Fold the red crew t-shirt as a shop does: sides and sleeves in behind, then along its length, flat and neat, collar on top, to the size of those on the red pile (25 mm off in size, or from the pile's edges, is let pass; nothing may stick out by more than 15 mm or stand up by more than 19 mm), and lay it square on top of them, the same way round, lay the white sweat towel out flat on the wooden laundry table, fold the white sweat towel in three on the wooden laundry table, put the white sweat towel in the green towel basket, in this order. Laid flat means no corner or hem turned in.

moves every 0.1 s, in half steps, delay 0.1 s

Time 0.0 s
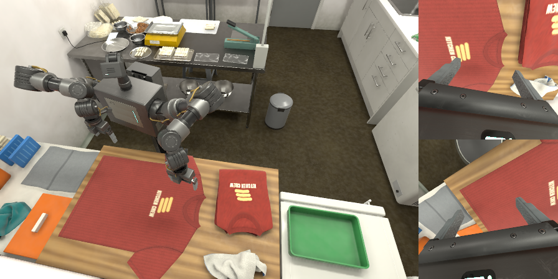C552 R356721426500600500591500458110e297641448 L462728362500600500591500458110e493646416

hold
B500500496
B500500486
B500500471
R496500501 L496500501 B500500456
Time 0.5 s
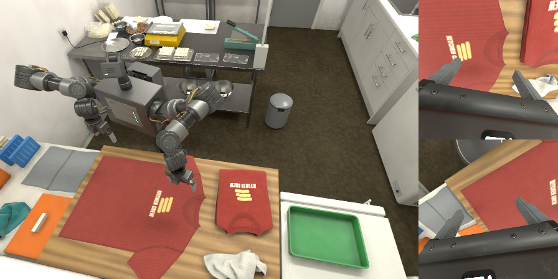C552 R355721427500600500590500456110e296641450 L459728360500600500590500456110e492646414

L494498500 B500500444
L494498500 B500500435
B500500429
L498500499 B500500424
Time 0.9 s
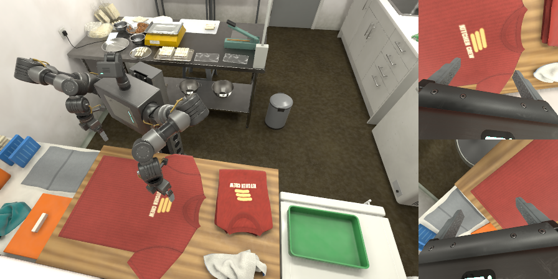C552 R342721433500600500581500442110e289641463 L434728350500600500581500442110e478646399

B500500422
R499500502 B500500424
B500500430
B500500438
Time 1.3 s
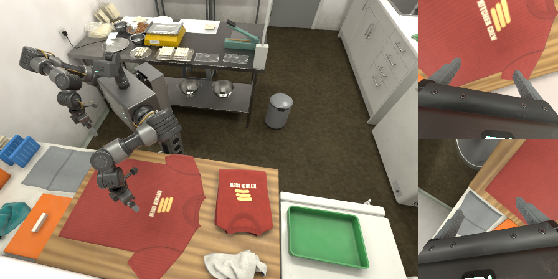C552 R328721444500600500567500425110e284641485 L399728342500600500567500425110e453646381

B500500447
L504500501 B500500459
L504500501 B500500473
R503500499 L504500499 B499500489
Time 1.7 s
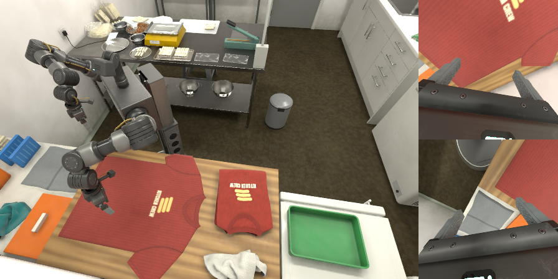C552 R321721452500600500555500417110e283641501 L377728342500600500555500417110e433646371

B493500498
L504500499 B480500501
L508498503 B465500500
R509496505 B452500500
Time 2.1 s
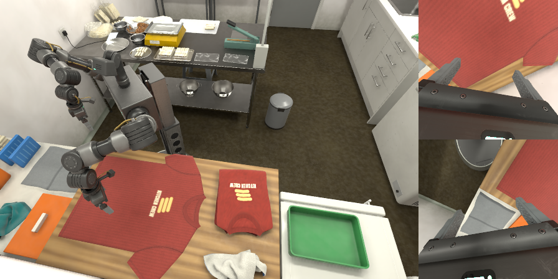C552 R324722455501600500554500416110e285641505 L379729344500600500554500416110e434646372

B444500500
B439500500
B441500500
B448500500
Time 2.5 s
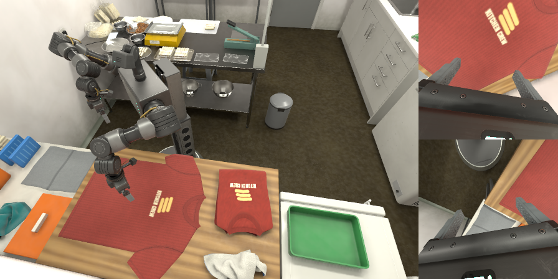C552 R345721468500600500554500416110e304641517 L400728358500600500554500416110e453646384

B458500500
B473500500
B488500501
B498500506
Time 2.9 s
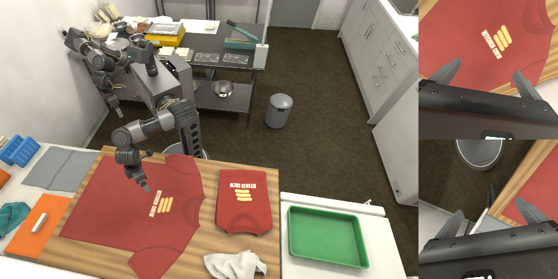C552 R359721477499600500554500416110e319641527 L414727366499600500554500416110e468646394

B501500515
L497502497 B501500528
L506498500 B500500540
L509498503 B500500551
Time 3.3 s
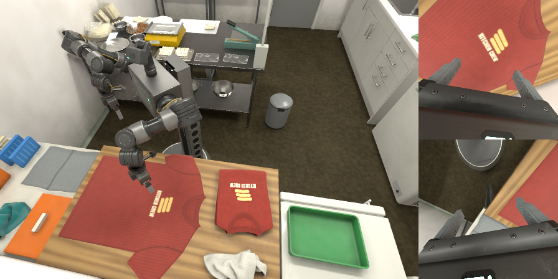C552 R359721473500600500559500419110e320641523 L420728365500600500559500419110e473646396

B500500560
L500500500 B500500568
L501500498 B500500573
B500500577
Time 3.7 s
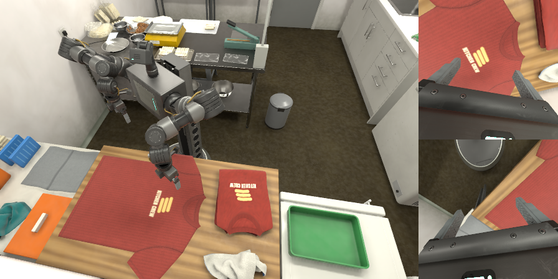C552 R370721463500600500572500431110e321641506 L449728368500600500572500431110e494646407

R504498501 B500500581
B500500582
B500500582
B500500579
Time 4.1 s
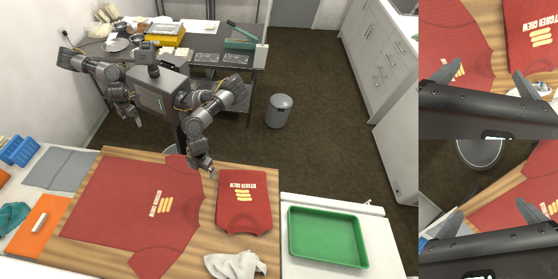C552 R386721453500600500586500450110e328641484 L485728379500600500586500450110e519646427

B500500575
B500500570
B500500561
B500500552
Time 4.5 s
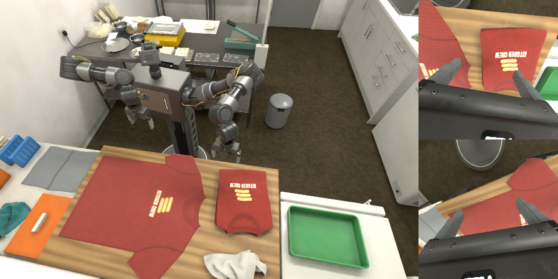C552 R402721447500600500595500469110e339641464 L515728396500600500595500469110e538646451

L496500499 B500500543
B500500532
R496500501 B500500519
L496498499 B500500508
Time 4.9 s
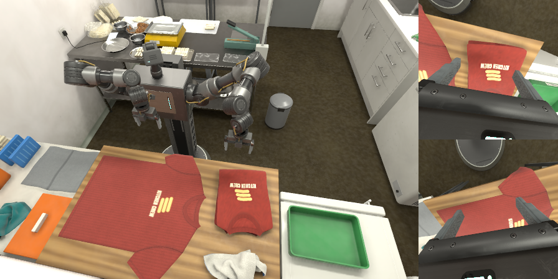C552 R411721445500600500598500480110e347641454 L528728407500600500598500480110e546646466

hold
hold
L498500499
hold
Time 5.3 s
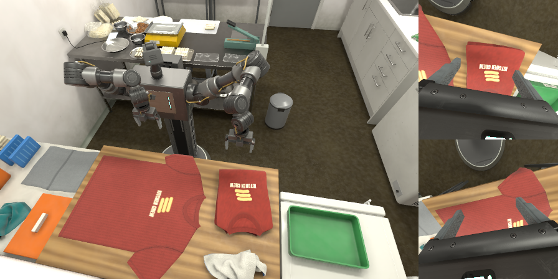C552 R411721445500600500598500481110e348641453 L529728408500600500598500481110e547646468

hold
hold
hold
hold
R500494500 L500494500
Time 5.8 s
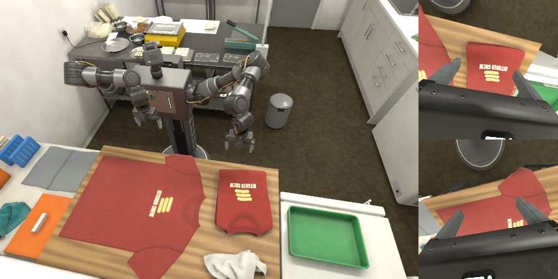C552 R411721445500600500598500481110e348641453 L529728408500600500598500481110e547646468

R500484500e500484500 L500484500e500484500
R500472500e501470498 L500472500e500470500
R499460502e501458498 L499460502e503458499
R499452502e500454500 L499452502e500454500
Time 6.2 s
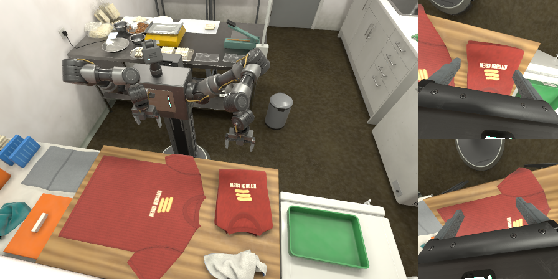C552 R411717445500600500598500481110e348638453 L529724408500600500598500481110e546643468

R500442500e498448506 L500442500e497448503
R500444500e498450506 L500444500e495448502
R497450501e499452504 L500450500e497452501
R497454501e500454500 L500454500e500456500
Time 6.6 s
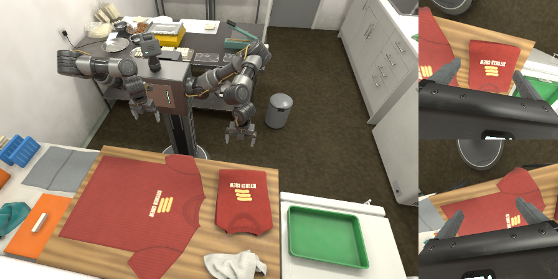C552 R411706445500600500598500481110e348628454 L529713408500600500598500481110e546633468

R500456500e500456500 L500454500e500456500
R500456500e501456498 L500456500e500456500
R500456500e501456498 L500456500e500456500
R500454500e500454500 L498454499e500454500
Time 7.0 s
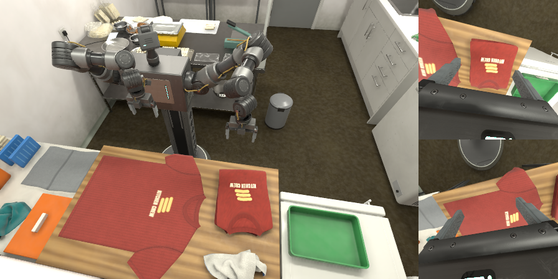C552 R411697445500600500598500481110e348620454 L529704408500600500598500481110e546624468

R500456500e500456500 L497456501e501456498
R500458500e500456500 L499456502e500456500
R500456500e500456500 L500456500e502458501
R500456500e500456500 L500456500e500456500
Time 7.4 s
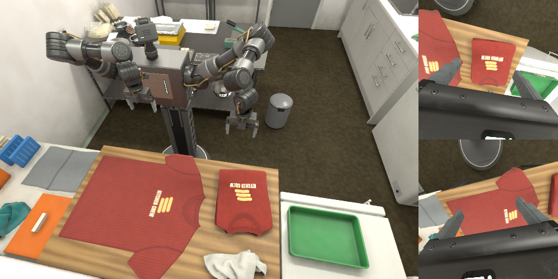C552 R411689445500600500598500481110e348611454 L529695408500600500598500481110e546615468

R499458502e501456498 L500458500e501458498
R499456502e500456500 L500456500e500456500
R500456500e500456500 L500456500e500456500
R498456499e500456500 L500456500e500456500
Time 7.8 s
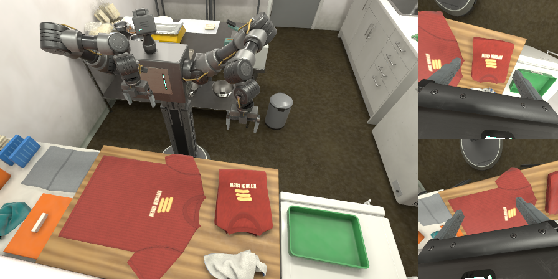C552 R411680445500600500598500481110e348602454 L529686408500600500598500481110e546606468

R498460499e499458497 L499458502e503458499
R500464500e500460494 L500464500e505460498
R500476500e501470492 L500476500e505470498
R500488500
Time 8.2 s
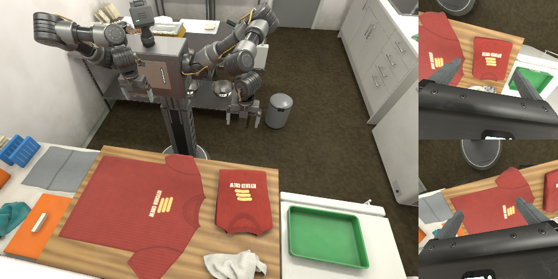C552 R411672445500600500598500481110e348593454 L529679408500600500598500481110e546598468

hold
L497498501
L497496501
hold
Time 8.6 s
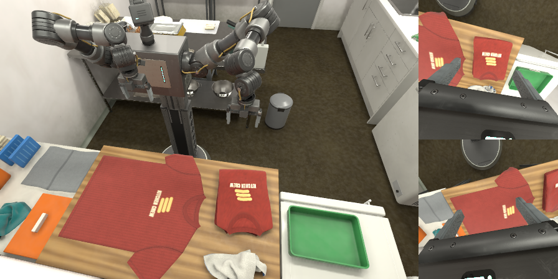C552 R411671445500600500598500481110e348591453 L529678408500600500598500481110e547596467

hold
hold
L504502501
L509508503501498503500
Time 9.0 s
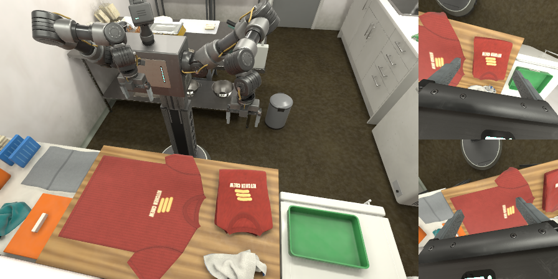C552 R411671445500600500598500481110e348591453 L529678408500600500598500481110e547596468

L516518508500496506500
L525528513499496508500
L530538517500496513500
L533550520501494515500
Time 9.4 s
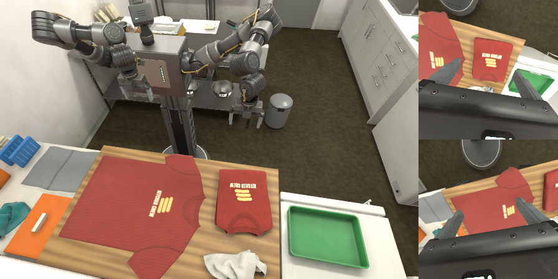C552 R411671445500600500598500481110e348591453 L532682410496600500598504483110e551599469

L532562522502494518500e549558522
L525576524502494518500
L516588527503496520500
L502602529504498523500
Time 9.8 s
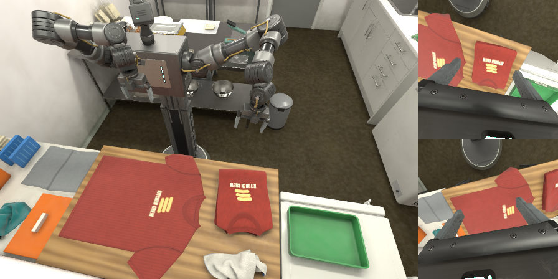C552 R411671445500600500598500481110e348591453 L538695414483599500598517487110e561611474

L490612528506502525500e552612510
L471622528505506527500e544624501
L451626525505512527500e535632491
L427630520504518529500e523638478
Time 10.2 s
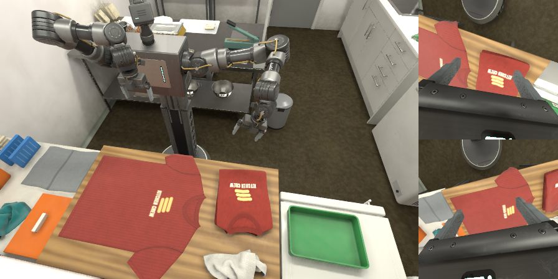C552 R411671445500600500598500481110e348591453 L535718420465594504593535486110e571633476

L408626513503524527500e510640461
L390622505499530525500e496638447
L382608496494536521500e479622435
L384594486490542516500e464606423
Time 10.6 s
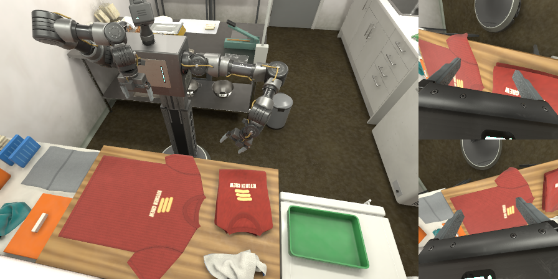C552 R411671445500600500598500481110e348591453 L516744422450586513580552470110e573661469

L389576477484548509500e454584415
L395564473479550505500e446564408
L403552467477552500500e439548405
L413542464476554496500e433528403
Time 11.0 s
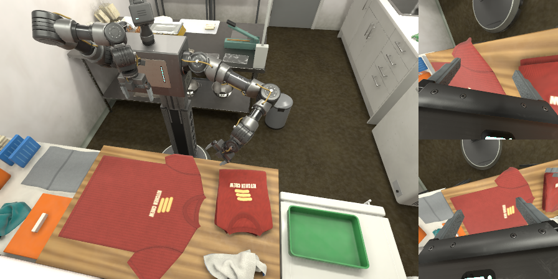C552 R411671445500600500598500481110e348591453 L494759417450584520562551441110e564679452

L423532461475556493500e428512404
L435524457474554490500e427494408
L445516452473554486500e424482411
R499500502 L458510451472552483500e429470421
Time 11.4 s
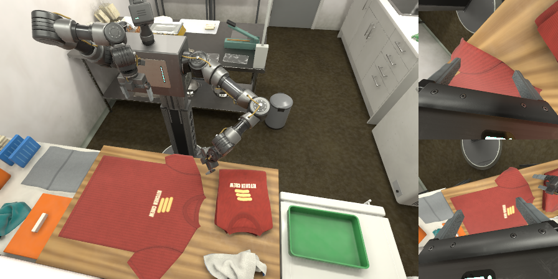C552 R411671445500600500598500481110e348591453 L480765409463590522536536414110e550682433

L470502449473548482500e428462427
L480496448475544480500e433456438
L487490447477540481500e440454448
L495488449479536482500e445452457
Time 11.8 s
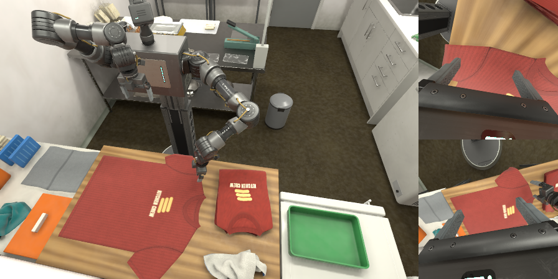C552 R411671445500600500598500481110e348591453 L474766398481597515508516402110e536675418

L499484451479532482500e448456462
L502484458483528483500e457462472
L505484463486522484500e463466478
L504486472490516488500e475474487
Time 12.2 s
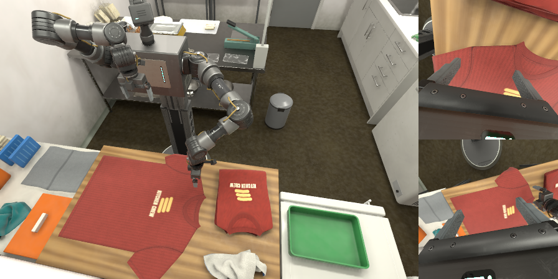C552 R411671445500600500598500481110e348591453 L474763389495600504488504401110e526667411

L503490480492510493500e481480489
Le493494495
L501498498
L500498500500500500500
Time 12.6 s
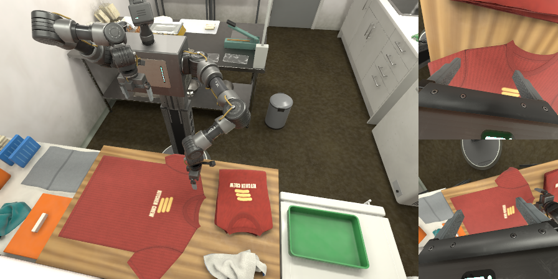C552 R411671445500600500598500481110e348591453 L474761385500600500482500402110e522662408

L500498500
hold
hold
R498500499500502500500
R499500496501506498500
